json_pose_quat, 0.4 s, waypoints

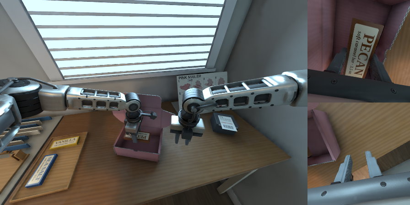R 385 -97 160, 1 0 -100, -10 -99 0, 30. L 442 110 102, 0 1 -100, -99 10 0, 51. Base. Camera 127 5 546, 80 5 -59, 6 -100 0
{"right": {"position": [0.385, -0.097, 0.160], "rotation": [0.001, 0.999, -0.053, 0.007], "gripper": 0.030}, "left": {"position": [0.442, 0.110, 0.102], "rotation": [0.001, -0.670, 0.743, 0.002], "gripper": 0.051}, "base": [0.000, 0.000, 0.000]}

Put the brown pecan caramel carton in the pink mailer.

{"right": {"position": [0.384, -0.097, 0.159]}, "left": {"position": [0.441, 0.099, 0.026], "rotation": [0.001, -0.667, 0.745, 0.000], "gripper": 0.050}}
